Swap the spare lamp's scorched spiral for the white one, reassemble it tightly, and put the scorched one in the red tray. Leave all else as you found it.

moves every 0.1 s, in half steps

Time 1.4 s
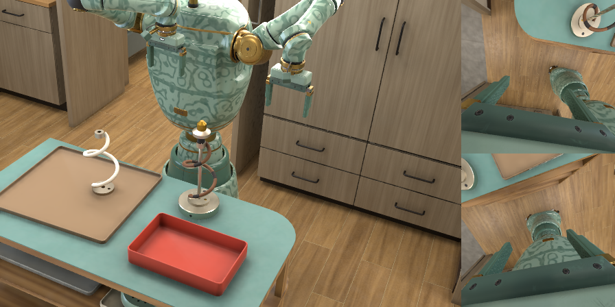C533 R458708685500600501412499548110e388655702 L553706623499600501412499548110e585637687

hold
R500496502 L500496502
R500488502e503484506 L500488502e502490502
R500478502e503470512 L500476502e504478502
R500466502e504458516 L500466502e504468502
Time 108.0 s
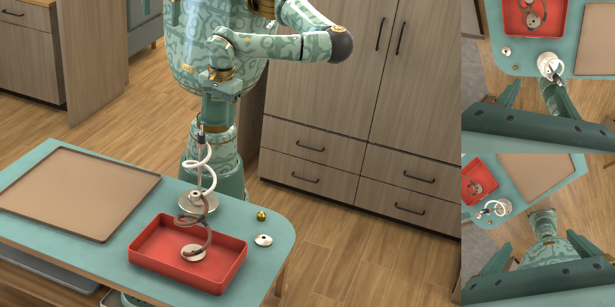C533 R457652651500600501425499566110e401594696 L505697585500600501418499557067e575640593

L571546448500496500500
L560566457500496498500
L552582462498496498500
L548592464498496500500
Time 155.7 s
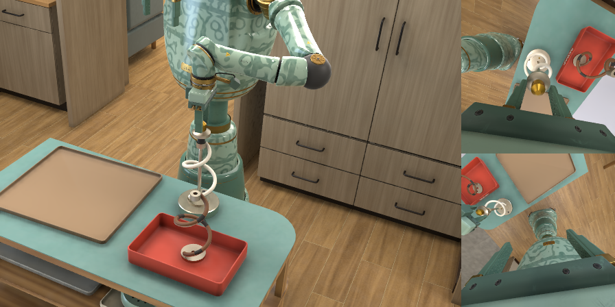C533 R457652651500600501425499566110e401594696 L491706595500600501474501404044e564659592

L500450500
L496438502500500500540
L489436509500500500531
L476444519500500500521
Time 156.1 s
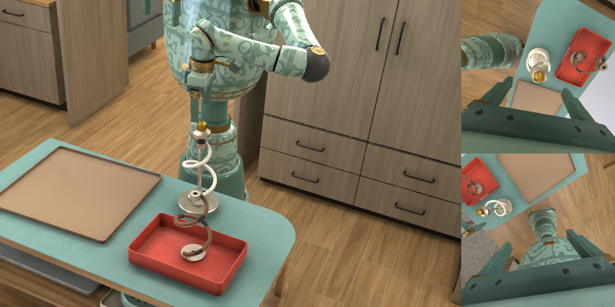C533 R457652651500600501425499566110e401594696 L490694596500600500474500404109e562653590

L461454528
L446464538
L433470548
L429476550
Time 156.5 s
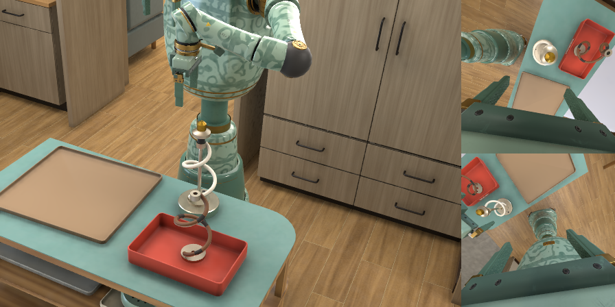C533 R457652651500600501425499566110e401594696 L478687605500600500474500404110e549649587

L431478550
L442482543
L459486531
L478492517
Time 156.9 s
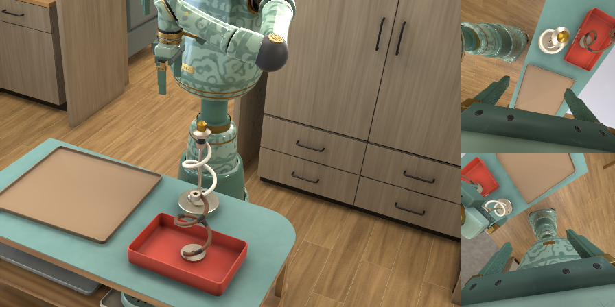C533 R457652651500600501425499566110e401594696 L467684612500600500474500404110e534645586

hold
hold
hold
hold
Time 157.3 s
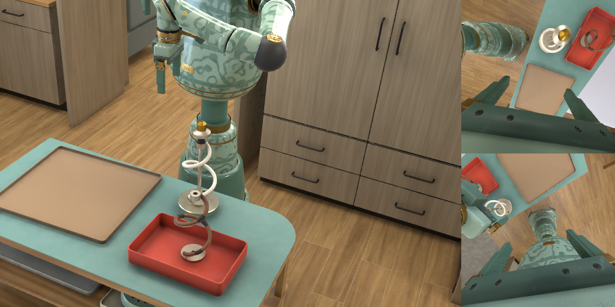C533 R457652651500600501425499566110e401594696 L467684613500600500474500404110e533645586

hold
hold
hold
hold
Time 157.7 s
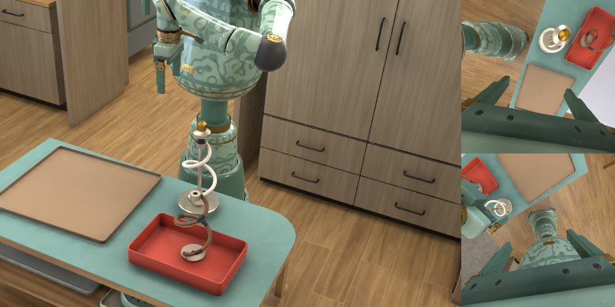C533 R457652651500600501425499566110e401594696 L467684613500600500474500404110e533645586

hold
hold
hold
hold
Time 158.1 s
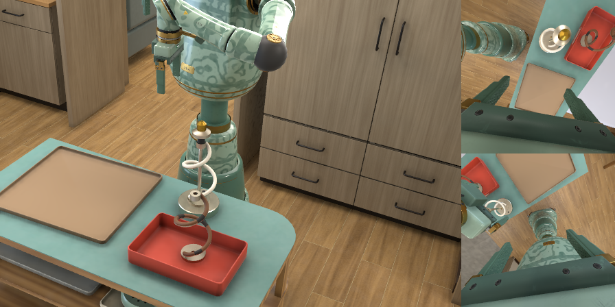C533 R457652651500600501425499566110e401594696 L467684613500600500474500404110e533645586

done
